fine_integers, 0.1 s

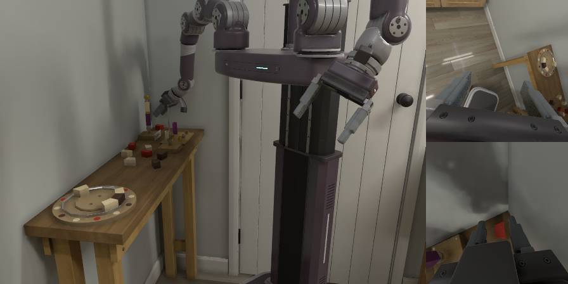R 79 -730 87, 34 -63 -70, -88 -47 -1, 44. L 269 372 284, 55 -21 -81, 20 -91 37, 94. Base. Camera 845 806 463, -55 -78 -30, -81 58 -1
7859,-73000,8688,22077,-13349,9380,4392,26909,37238,28405,26951,4329,7688,9400,0,0,0

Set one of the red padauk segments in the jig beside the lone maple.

7805,-72995,6737,21983,-13476,9343,4392,26911,37261,28398,26942,4328,7683,9400,-2,-2,2
